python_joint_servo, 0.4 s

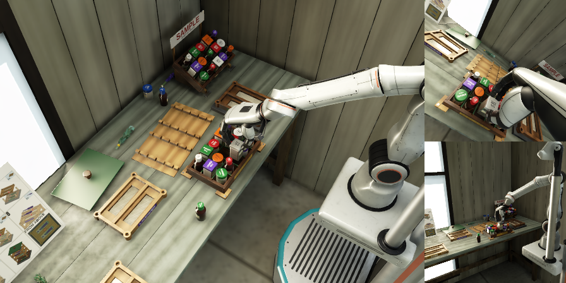R joints -20 -9 129 -35 31 33, 534 149 142, 1 1 -100, 100 0 1, 35, tips 21 38 176, 34 94 178, 9 94 178, -14 61 79, -31 59 72. Torso joints 447. Base. Camera 104 950 1288, 35 -52 -78, -84 -55 -1
arm.servo_j([-0.352, -0.151, 2.245, -0.602, 0.540, 0.577])
arm.gripper.move(0.035)
arm.move_thumb(0.021, 0.038, 0.176)
arm.move_index(0.034, 0.094, 0.178)
arm.move_middle(0.009, 0.094, 0.178)
arm.move_ring(-0.014, 0.061, 0.079)
arm.move_little(-0.031, 0.059, 0.072)
torso.move(0.447)
base.move(0.000, 0.000, 0.000)

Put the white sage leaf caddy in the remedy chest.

arm.servo_j([-0.348, -0.136, 2.265, -0.615, 0.496, 0.618])
arm.gripper.move(0.020)
arm.move_thumb(0.022, 0.055, 0.172)
arm.move_index(0.033, 0.086, 0.176)
arm.move_middle(0.008, 0.086, 0.175)
arm.move_ring(-0.014, 0.062, 0.079)
